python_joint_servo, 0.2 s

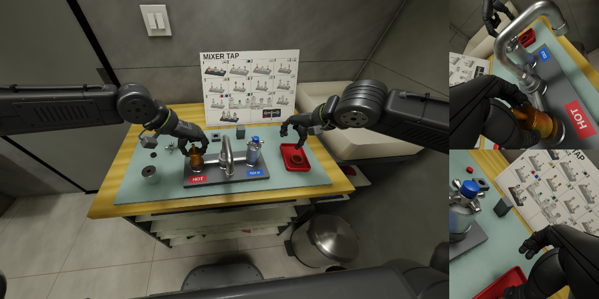R joints 123 77 -114 130 77 -62 41, 449 -251 113, 0 0 -100, 96 29 0, 49, tips 12 8 105, 20 70 106, 6 70 105, -8 34 56, -18 33 50. L joints 116 43 -112 117 111 -43 -10, 436 52 102, 0 2 -100, -25 97 3, 28, tips 13 -18 104, 20 -59 105, 5 -59 105, -8 -34 53, -18 -33 48. Torso joints 627. Base. Head -6 48. Camera 131 -8 445, 67 -7 -74, -10 -99 0
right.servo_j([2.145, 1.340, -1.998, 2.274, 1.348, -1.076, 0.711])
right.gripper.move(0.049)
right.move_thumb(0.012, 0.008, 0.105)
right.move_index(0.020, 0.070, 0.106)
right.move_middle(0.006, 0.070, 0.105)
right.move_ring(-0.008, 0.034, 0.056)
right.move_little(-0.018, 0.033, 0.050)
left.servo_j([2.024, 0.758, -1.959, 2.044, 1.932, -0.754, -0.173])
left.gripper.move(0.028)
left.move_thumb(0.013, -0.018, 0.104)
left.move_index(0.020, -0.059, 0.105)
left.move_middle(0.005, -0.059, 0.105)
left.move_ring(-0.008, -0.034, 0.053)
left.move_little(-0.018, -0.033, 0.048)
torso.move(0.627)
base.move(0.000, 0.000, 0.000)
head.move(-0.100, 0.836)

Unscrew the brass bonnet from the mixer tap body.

right.servo_j([2.145, 1.339, -1.998, 2.273, 1.348, -1.076, 0.712])
right.move_thumb(0.013, 0.008, 0.105)
right.move_ring(-0.008, 0.034, 0.055)
left.servo_j([2.207, 0.698, -2.118, 2.228, 1.379, -0.727, 0.899])
left.gripper.move(0.013)
left.move_thumb(0.014, -0.038, 0.099)
left.move_index(0.019, -0.049, 0.103)
left.move_middle(0.005, -0.048, 0.101)
left.move_ring(-0.008, -0.034, 0.051)
left.move_little(-0.017, -0.033, 0.046)
